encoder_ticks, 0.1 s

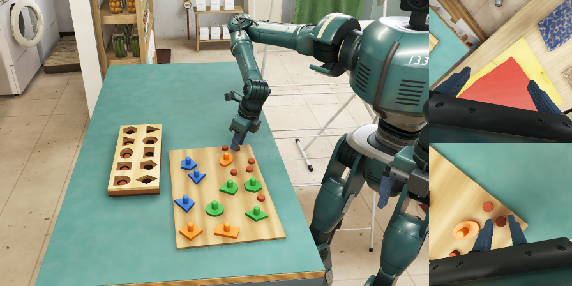R joints 79 83 -105 137 -122 84 133, 293 -361 34, 7 -26 -96, -96 -27 0, 30. L joints 103 50 -89 94 -80 101 -134, 480 254 240, 0 0 -100, 0 100 0, 110. Torso joints 444. Base. Camera 1133 421 755, -58 -62 -53, -73 69 0
2950,2996,857,3602,663,3007,3562,30,3222,2611,1039,3123,1133,3192,524,110,444,0,0,2048

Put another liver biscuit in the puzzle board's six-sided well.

2943,2990,854,3597,656,3003,3568,30,3222,2611,1039,3122,1133,3192,524,110,444,0,0,2048
